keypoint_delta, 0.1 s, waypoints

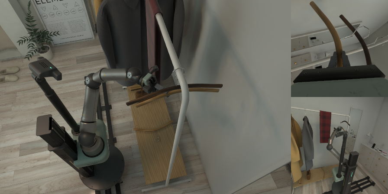R 66 876 565, 71 -21 -67, -24 -97 6, 15. Base. Camera 2085, -3 85 53, 100 4 0

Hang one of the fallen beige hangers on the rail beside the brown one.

R505452500497487502504516500 B500500500
